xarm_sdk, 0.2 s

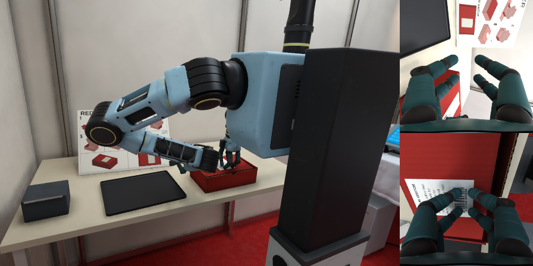R 367 -35 867, 14 0 -99, -99 -2 -14, 8, tips 18 -14 131, 19 10 130, -19 10 130, -19 -14 131. L 386 163 914, 94 2 -35, 35 1 94, 24, tips 18 20 131, 19 -20 131, -19 -20 131, -19 20 131. Base. Camera -403 460 1273, 87 -40 -28, -41 -91 4
right.set_servo_cartesian([366.9, -34.9, 867.3, -172.2, 0.0, -88.7])
right.set_gripper_position(62)
right.move_thumb(18.2, -14.3, 131.4)
right.move_index(18.6, 10.1, 129.9)
right.move_middle(-18.6, 10.2, 129.9)
right.move_ring(-18.6, -14.1, 131.5)
left.set_servo_cartesian([386.0, 162.6, 914.4, 110.2, 0.0, 91.2])
left.set_gripper_position(184)
left.move_thumb(18.5, 20.3, 131.2)
left.move_index(18.6, -20.0, 130.8)
left.move_middle(-18.6, -20.1, 131.0)
left.move_ring(-18.6, 20.4, 131.4)
base.move(0.0, 0.0, 0.0)

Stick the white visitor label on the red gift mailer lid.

right.set_servo_cartesian([369.6, -37.0, 889.5, -172.1, 0.0, -88.8])
right.set_gripper_position(434)
right.move_thumb(18.2, -33.3, 131.4)
right.move_index(18.6, 44.1, 130.9)
right.move_middle(-18.6, 44.2, 130.9)
right.move_ring(-18.6, -33.1, 131.5)
left.set_servo_cartesian([387.7, 162.9, 913.6, 110.3, 0.0, 91.2])
left.set_gripper_position(497)
left.move_thumb(18.5, 43.3, 131.2)
left.move_index(18.6, -43.0, 130.8)
left.move_middle(-18.6, -43.1, 131.0)
left.move_ring(-18.6, 43.3, 131.4)
base.move(0.2, 0.0, 0.0)
